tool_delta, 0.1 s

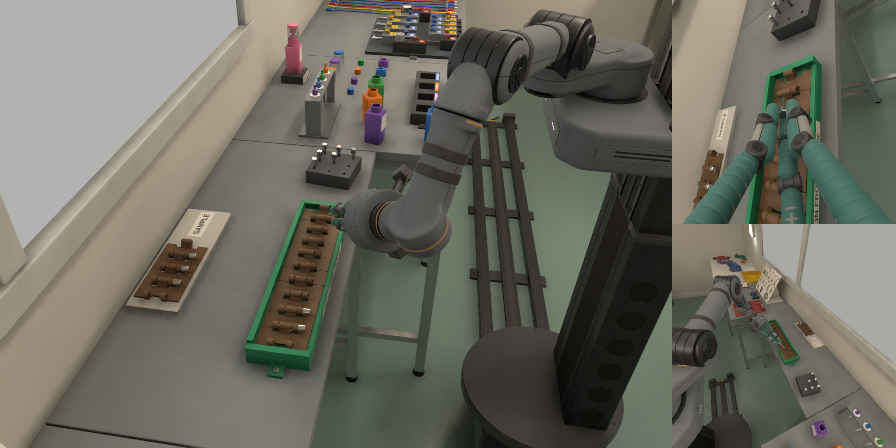R 10 630 888, -37 50 78, 92 6 39, 10. Base. Camera 721, 0 59 81, 100 0 0

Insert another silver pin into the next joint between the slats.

R469483467530515500490
